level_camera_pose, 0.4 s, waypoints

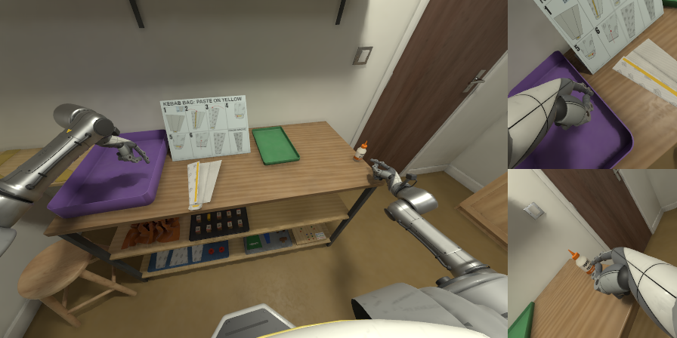R 523 548 565, -66 26 70, 74 11 66, 0, tips 27 85 101, 31 119 131, 5 43 70, -11 41 63. L -473 464 482, 8 94 -34, 1 -34 -94, 0, tips 27 -84 102, 31 -119 131, 5 -43 69, -10 -41 64. Base. Head -14 44. Camera 603, 0 70 72, 100 0 0
R631637391434526570574511566000t500500500i500500500m500500500r500500500 L382616370508594466501466406000t500500500i500500500m500500500r500500500 B500500500 E500500

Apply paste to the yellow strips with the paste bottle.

R653636410439520577580515559000m500499500 L382616370509594466501466406000t500500501m500500499
